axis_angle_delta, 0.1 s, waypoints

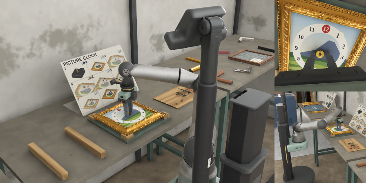R 514 -86 48, 0 0 -100, 29 -96 0, 31. Base. Camera -457 782 764, 65 -63 -42, -70 -71 -3

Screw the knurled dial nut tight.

position: 0.0 0.0 0.0; rotation: 0.02 0.03 1.00 1.9
base: 0.0 0.1 0.0
